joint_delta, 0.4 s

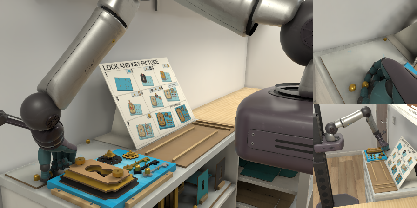R joints -7 70 29 83 91 -60 -32, 608 147 0, 12 7 -99, 50 -87 0, 4, tips 17 33 105, 18 60 107, 7 44 73, -10 40 65, -21 39 59. Torso joints 791. Base. Camera 7 582 346, 53 -82 -22, -84 -55 0

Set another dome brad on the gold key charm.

R502491504505505497495496t501503499i500497500m500500496r500500496l501501496 B500500500
